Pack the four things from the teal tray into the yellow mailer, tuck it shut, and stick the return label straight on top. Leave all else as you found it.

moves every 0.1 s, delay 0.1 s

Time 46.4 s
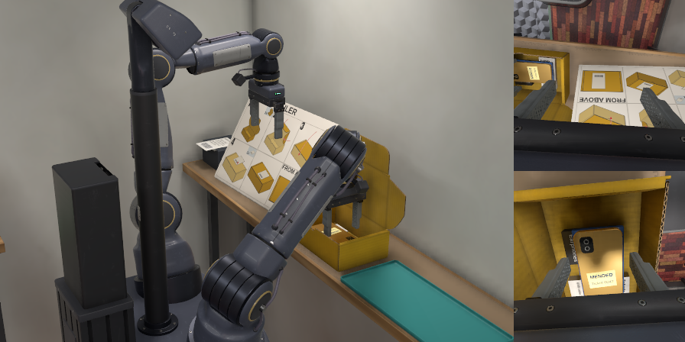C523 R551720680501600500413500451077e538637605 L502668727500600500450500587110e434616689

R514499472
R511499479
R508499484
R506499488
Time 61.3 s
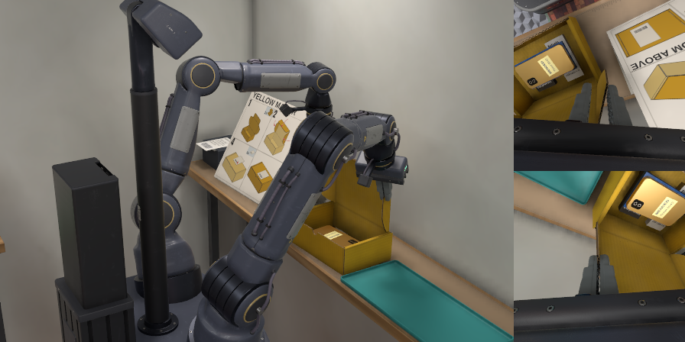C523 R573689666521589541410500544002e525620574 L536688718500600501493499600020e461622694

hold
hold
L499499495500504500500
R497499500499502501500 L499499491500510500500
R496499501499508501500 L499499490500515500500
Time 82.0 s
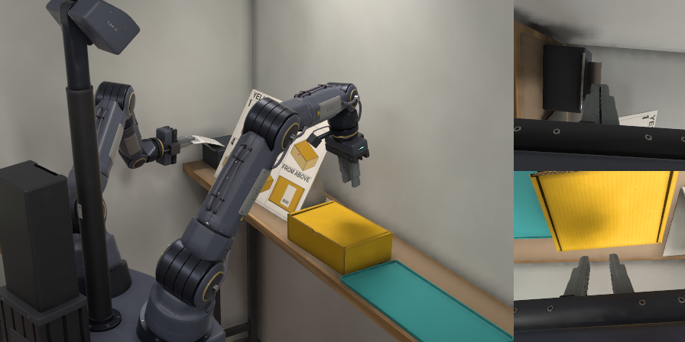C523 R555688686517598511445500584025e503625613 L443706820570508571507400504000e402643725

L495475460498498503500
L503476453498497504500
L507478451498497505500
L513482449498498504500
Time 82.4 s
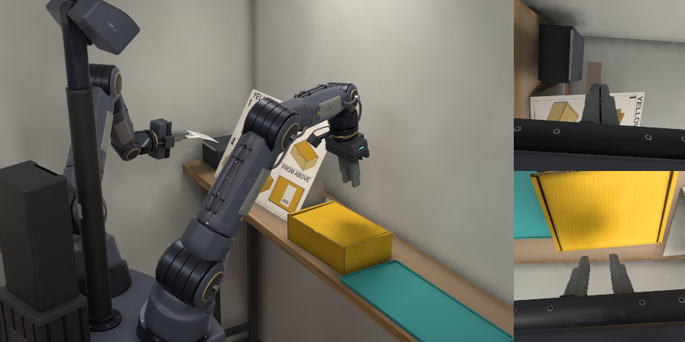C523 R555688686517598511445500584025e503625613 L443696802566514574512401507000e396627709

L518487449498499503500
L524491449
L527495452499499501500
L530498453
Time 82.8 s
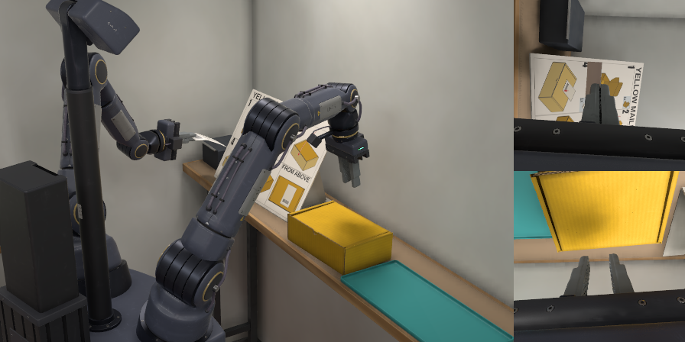C523 R555688686517598511445500584025e503625613 L452692781564517575515402510000e392619696

L531499452500500500500
L530500454
L531500453
L531499453
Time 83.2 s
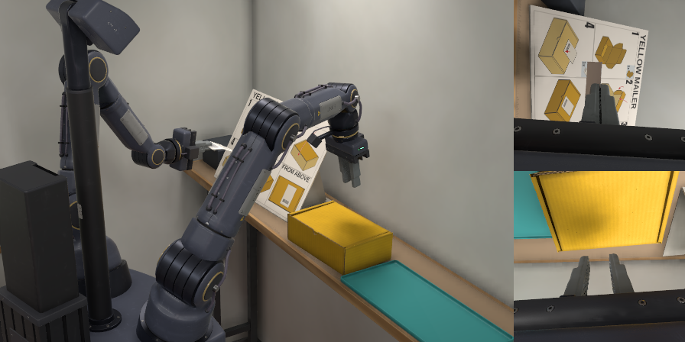C523 R555688686517598511445500584025e503625613 L465692761564517575515402510000e395616689

L530499453
L531499452
L530500454
L530499454
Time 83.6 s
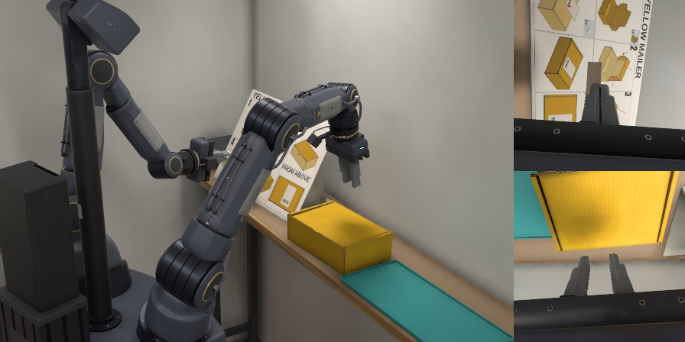C523 R555688686517598511445500584025e503625613 L479692741564517575515402510000e403615682

L530499454
L530499453
L531500453
L533501454
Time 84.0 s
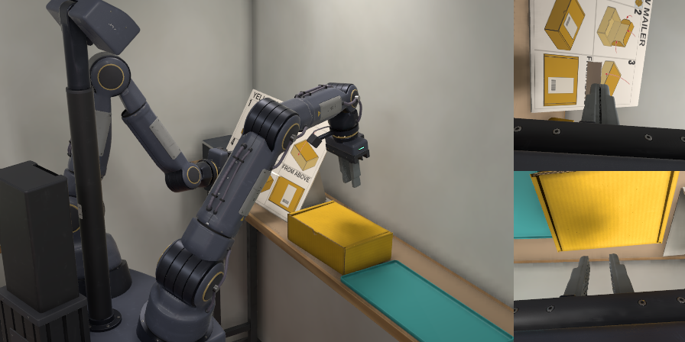C523 R555688686517598511445500584025e503625613 L492692721564517575515402510000e414615672

L534502457
L536504460499501501500
L540505462
L542506465499500502500
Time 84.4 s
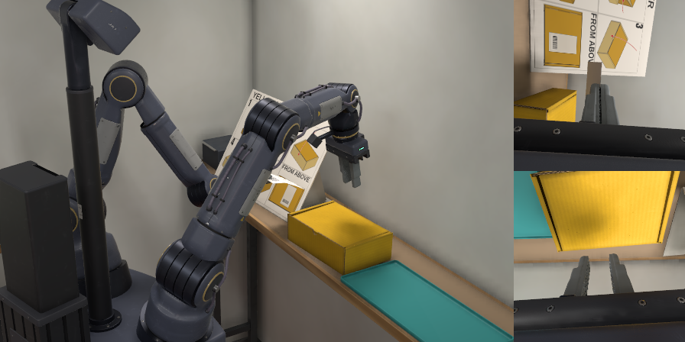C523 R555688686517598511445500584025e503625613 L508694703564518574516402510000e426619661

L543507468499500502500
L545508468498500502500
L544509470498500502500
L544509470498501502500
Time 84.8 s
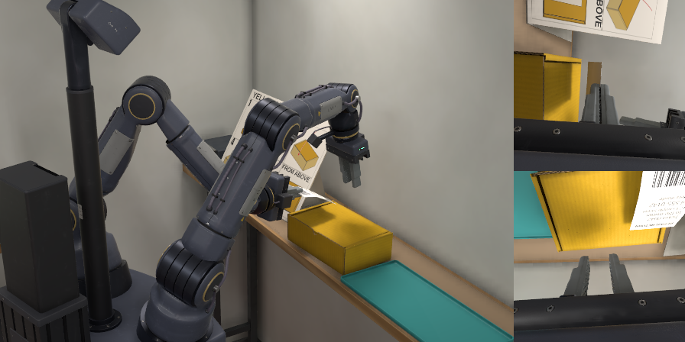C523 R555688686517598511445500584025e503625613 L528698690563522574519403513000e438626653

L543508471499501502500
L534506477
L525504483499501501500
L511501492
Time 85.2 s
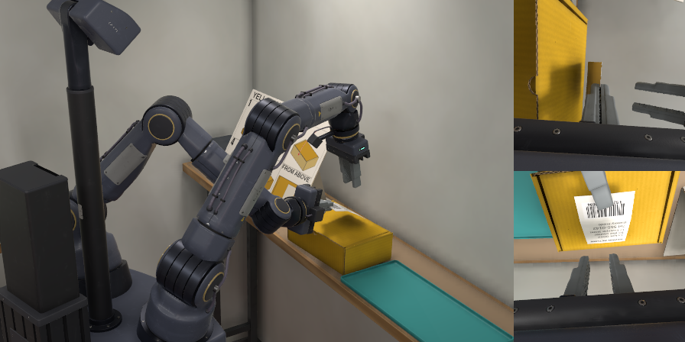C523 R555688686517598511445500584025e503625613 L543701680563525574522403514000e448635648

hold
L499499500
hold
R499501500 L499500500
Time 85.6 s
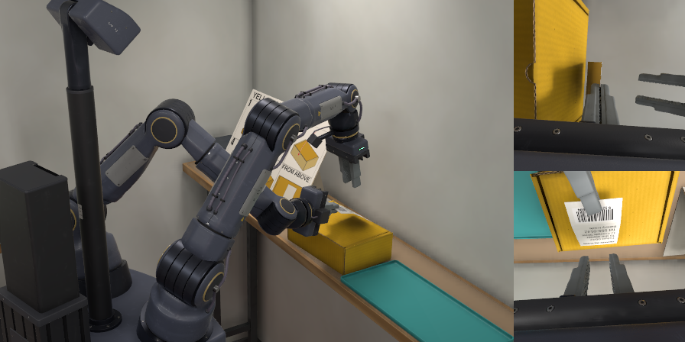C523 R555688686517598511445500584025e503625613 L544701679563525573522404514000e448636648

R500510501 L497505500
R501520501 L496510499500499500500
R502527502 L496514499
R502530502501501499500 L495515498500499499500
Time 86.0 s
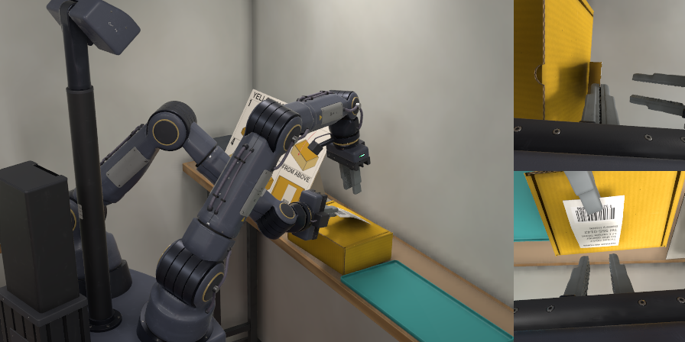C523 R556696686517598511445500584025e505626614 L543705679563525574522404514000e450637647

R502531503 L495513499
R502531502 L496510498
R502527502 L496509498
R501522502 L496507498
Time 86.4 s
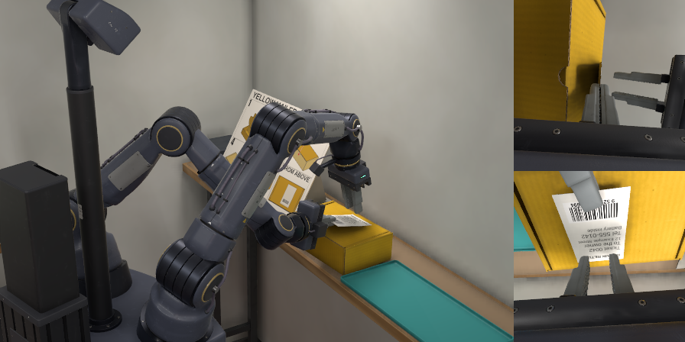C523 R557709687518598512446500584025e507629617 L542710678562525574521403514000e452640645

R500516501 L497504499
R499513500 L498501500500500500513
R499510500
R499508500
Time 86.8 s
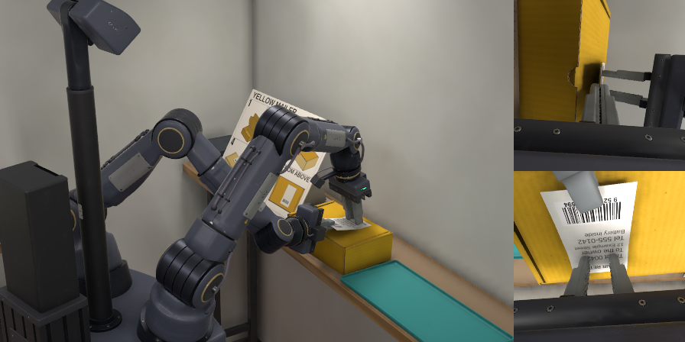C523 R558715688518598512446500584025e508630618 L542712678562525574522403514000e452640645

R499508500
hold
hold
hold
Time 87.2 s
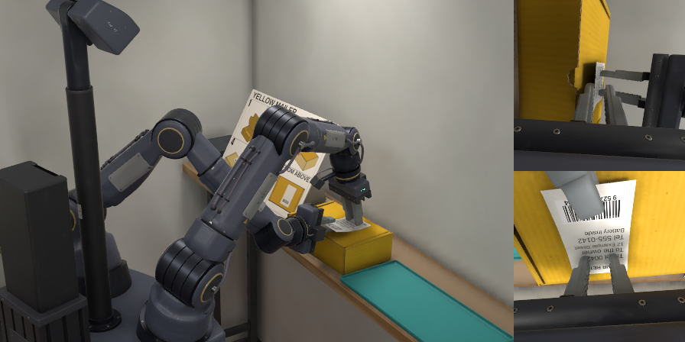C523 R558715688518598512446500584025e508631618 L542712678562525574521403514013e452640645

hold
hold
hold
hold
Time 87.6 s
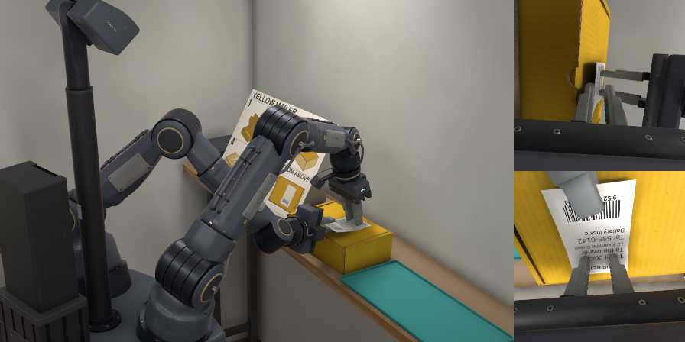C523 R558715688518598512446500584025e508631618 L542712678562525574522403514013e452640645

L498499501
hold
hold
hold
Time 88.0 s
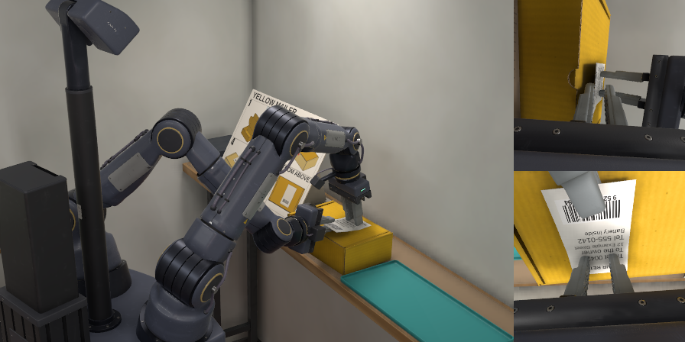C523 R558715688518598512446500584025e508631618 L541712678562525574521403514013e452640645

L495498496
L491496491
L489495489
R499506500 L487495490
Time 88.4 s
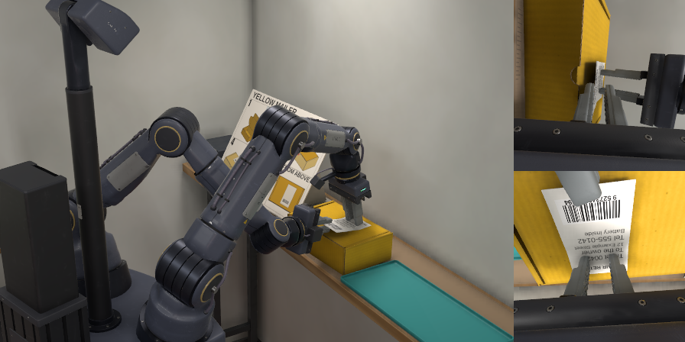C523 R558715688518598512446500584025e508631619 L539711675562525574521403514013e450638644

R498500499 L480494492
R495493497 L473492494500500500540
R486491492 L468491499500500500540
R479493488 L465492504500500500540
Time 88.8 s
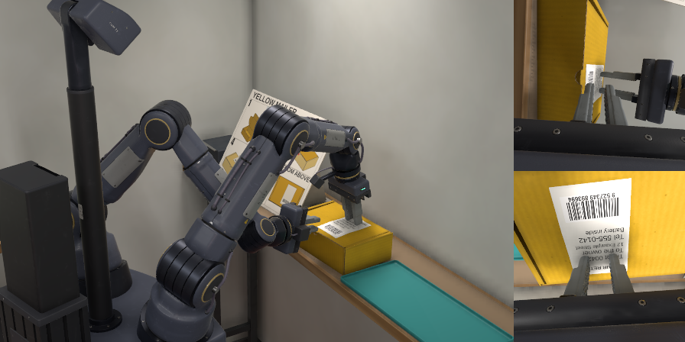C523 R556714686518598512446500584025e507629616 L529708673563525574522403514021e444633643

R482501489 L467494513501499500538
R490506494 L470496518
R495509497 L474497519
R497509499 L479497516
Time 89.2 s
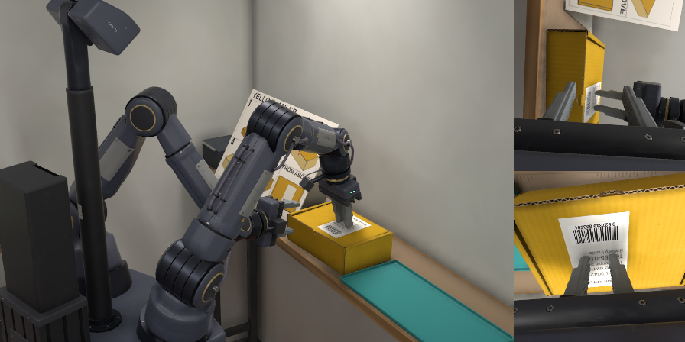C523 R551715683518598512446500584025e505626614 L516706679562524574522403514059e437626646

L487498509
hold
R497498499
R494492497
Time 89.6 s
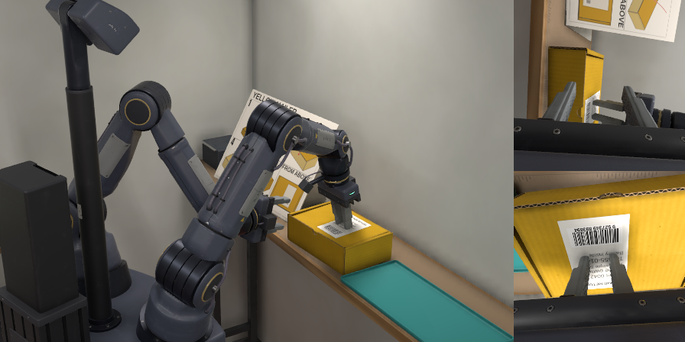C523 R550715683518598512446500584025e505626614 L513706681562525574522403514059e436625648

R486490491
R478495487
R482501489
R489506494 L499500500
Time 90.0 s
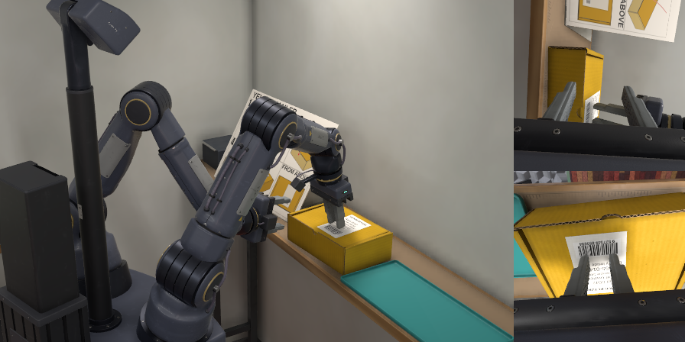C523 R544714679518598512446500584025e501623609 L513706681562524575522403514059e435625648

R496509498
R498510499
hold
hold
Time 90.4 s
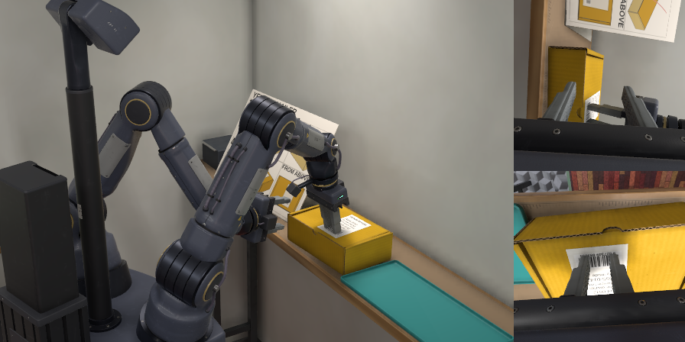C523 R543716678518598512446500584025e501623609 L513706681562524575522403514059e436625648

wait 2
R498498499
R498489499499500501540
R498477500500500500540
R497470499500500500540
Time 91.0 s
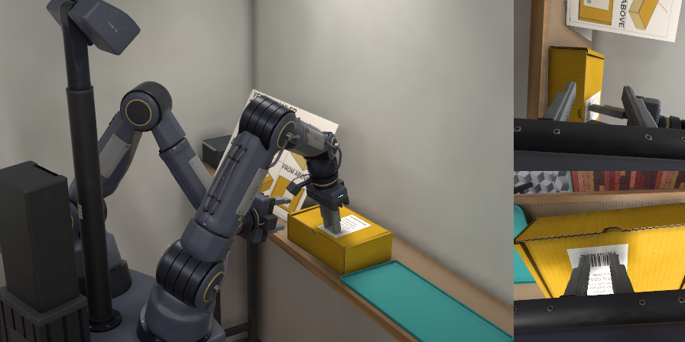C523 R543713678518598511446500584025e500622608 L513706682562525575522403514059e436625648

R496464498500500500540
R495460497500500500534
R494457497
R494458497
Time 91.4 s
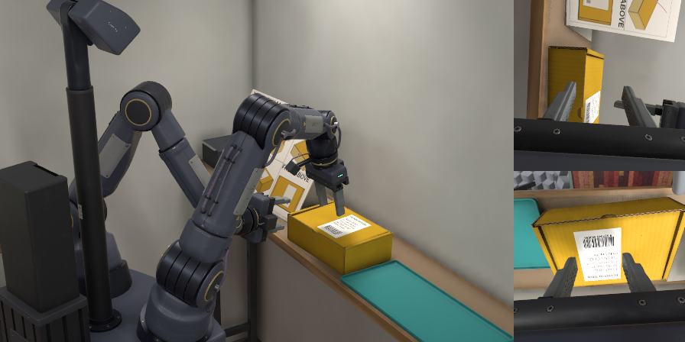C523 R542697677518598512446500584071e497619602 L513706681562525575522403514059e436625648

R495468498
R496478498
R497488499
hold
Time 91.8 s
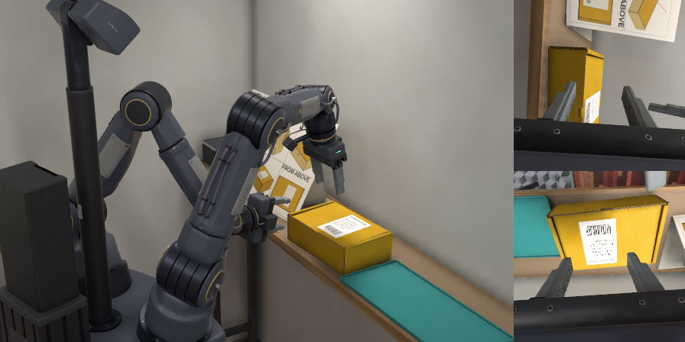C523 R540685676518598511446500584071e495618600 L513706681562525575522403514059e436625648

hold
hold
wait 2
R498499501
hold
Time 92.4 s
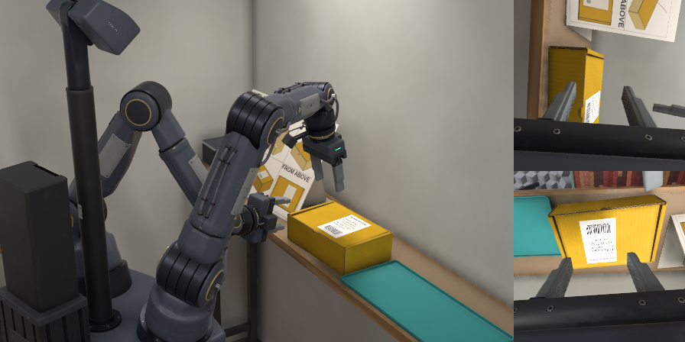C523 R540685676518598511446500584071e495618600 L513706681562525575522403514059e436625648

hold
hold
hold
hold
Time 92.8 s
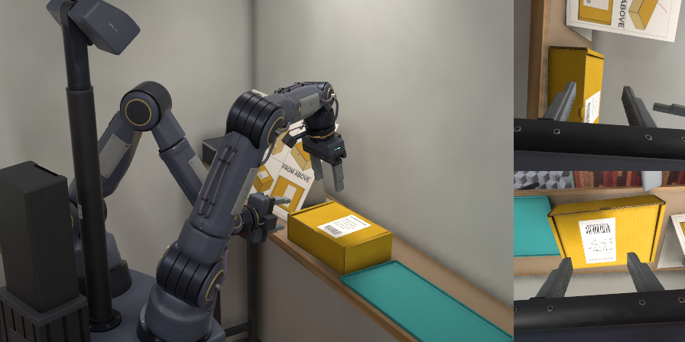C523 R540685677518598511446500584071e495618600 L513706681562525575522403514059e436625648

hold
hold
hold
hold
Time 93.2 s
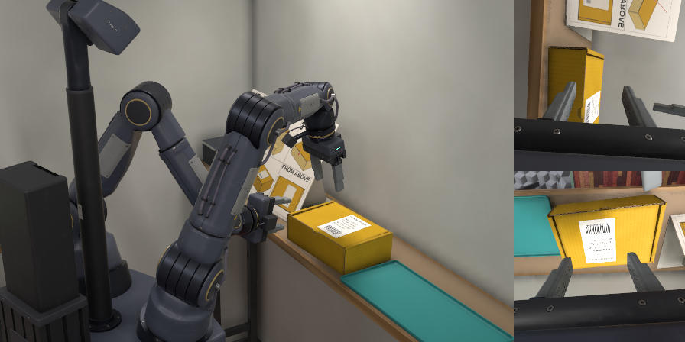C523 R540685677518598511446500584071e495618600 L513706681562525575522403514059e436625648

done
